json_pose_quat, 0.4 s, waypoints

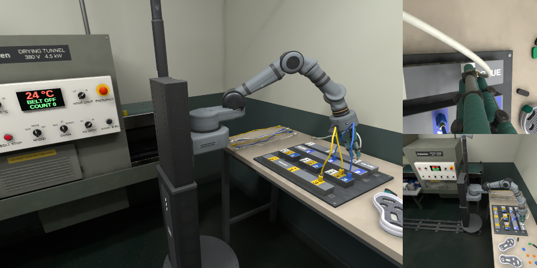R 661 -334 926, 30 -28 -91, 65 -64 41, 16. Base. Camera -355 -874 1385, 39 86 -34, 90 -43 -5
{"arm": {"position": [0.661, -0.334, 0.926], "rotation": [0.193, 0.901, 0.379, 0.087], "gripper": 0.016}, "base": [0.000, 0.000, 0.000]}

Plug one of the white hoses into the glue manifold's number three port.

{"arm": {"position": [0.661, -0.334, 0.919], "rotation": [0.193, 0.901, 0.379, 0.088], "gripper": 0.000}, "base": [-0.001, 0.000, 0.000]}
